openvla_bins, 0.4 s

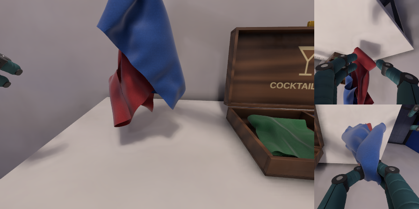R -24 -230 248, -16 79 60, -98 -8 -16, 0, tips 0 -2 145, 12 2 148, -12 4 147. L -227 -53 226, 59 52 62, -55 -30 78, 39, tips 0 28 145, 12 -27 146, -12 -28 147. Base. Head 6 22. Camera 213, 0 -93 -37

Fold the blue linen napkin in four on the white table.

127 125 127 125 146 142 0 128 128 128 128 128 128 128 128 128 128 128 128 128 128 128 78 128 128 128 128 128 128 128 128 128 128 128 128 128 128
